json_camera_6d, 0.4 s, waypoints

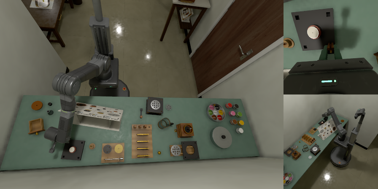R -581 357 1005, -15 50 85, -99 -13 -10, 20. Base. Camera 2003, 14 -37 -92
{"arm": {"position": [-0.581, 0.357, 1.005], "rotation": [-0.058, 0.855, -0.516, -0.986, -0.128, -0.102], "gripper": 0.020}, "base": [0.000, 0.000, 0.000]}

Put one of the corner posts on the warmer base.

{"arm": {"position": [-0.581, 0.356, 1.005], "rotation": [-0.060, 0.858, -0.510, -0.987, -0.127, -0.099], "gripper": 0.034}, "base": [0.000, 0.000, 0.000]}
